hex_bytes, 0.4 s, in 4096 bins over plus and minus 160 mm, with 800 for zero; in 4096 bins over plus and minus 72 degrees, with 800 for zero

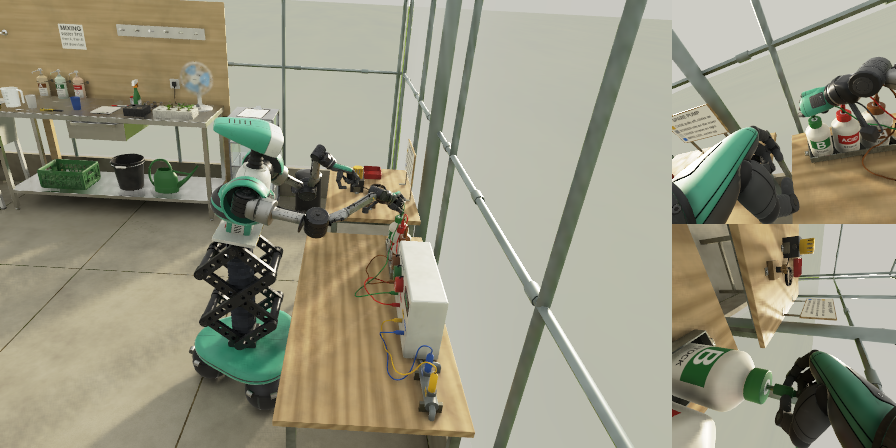R 356 911 1932, 77 64 -1, 3 -2 100, 0, tips 15 37 104, 18 59 107, 6 45 62, -10 44 55, -22 42 51. L 104 837 2007, 27 93 -26, -94 20 -27, 14, tips 18 -26 106, 17 -67 108, 7 -43 74, -10 -40 66, -22 -39 59. Base. Camera 1111, 2 45 89, 100 -5 0

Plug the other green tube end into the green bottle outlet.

85A7F285B800800800FED800800800800800800800800800800800800800800800800800800800800800DAF800800800800800800800800800800800800800800800800800800
